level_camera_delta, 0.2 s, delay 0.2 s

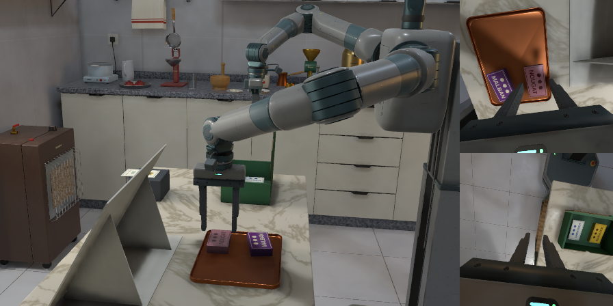R 105 393 1841, 0 100 0, -11 0 -99, 35. L -18 535 1167, 0 100 0, -100 0 9, 68. Base. Camera 595, 1 28 96, 100 -2 0

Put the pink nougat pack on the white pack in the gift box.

R500500500 L500533499500499500500 B500500500
